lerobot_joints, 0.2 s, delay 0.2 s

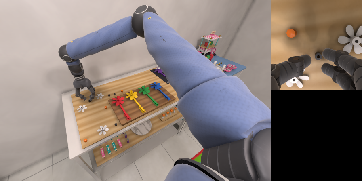R joints 104 14 -117 86 -67 15 -96, 837 -1 55, 0 0 -100, -21 -98 0, 19, tips 0 -22 176, 15 20 178, -15 20 178. Torso joints 633. Base. Head -28 41. Camera 132 -43 660, 66 -35 -66, -47 -89 0
{"j1.pos": 104.3, "j2.pos": 14.4, "j3.pos": -117.0, "j4.pos": 86.4, "j5.pos": -67.3, "j6.pos": 14.9, "j7.pos": -96.0, "grip.pos": 12, "thumb_x.pos": 0.0, "thumb_y.pos": -21.5, "thumb_z.pos": 176.5, "index_x.pos": 15.2, "index_y.pos": 19.8, "index_z.pos": 178.2, "middle_x.pos": -15.2, "middle_y.pos": 20.1, "middle_z.pos": 178.1, "t1.pos": 632.7, "forward.pos": 0.0, "left.pos": 0.0, "turn_left.pos": 0.0, "pan.pos": -27.7, "tilt.pos": 41.1}

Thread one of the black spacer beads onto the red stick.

{"j1.pos": 102.8, "j2.pos": 14.2, "j3.pos": -117.4, "j4.pos": 86.1, "j5.pos": -66.3, "j6.pos": 13.6, "j7.pos": -96.0, "grip.pos": 13, "thumb_x.pos": 0.0, "thumb_y.pos": -21.4, "thumb_z.pos": 176.5, "index_x.pos": 15.2, "index_y.pos": 19.7, "index_z.pos": 178.2, "middle_x.pos": -15.2, "middle_y.pos": 20.7, "middle_z.pos": 177.7, "t1.pos": 632.7, "forward.pos": 0.0, "left.pos": 0.0, "turn_left.pos": 0.0, "pan.pos": -27.7, "tilt.pos": 41.2}
